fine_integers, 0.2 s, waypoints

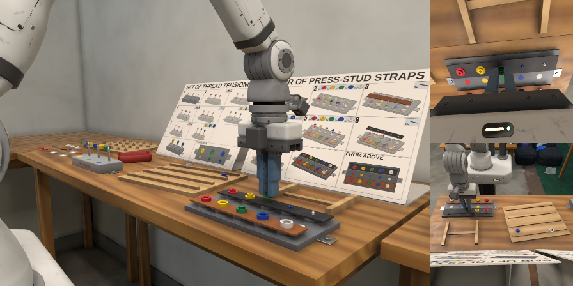R 519 -9 47, 0 0 -100, 6 -100 0, 10. Camera 65 -409 212, 63 77 -13, 77 -64 -2
51902,-879,4689,31387,890,-3,969

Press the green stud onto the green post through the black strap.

51913,-877,3866,31390,888,3,0
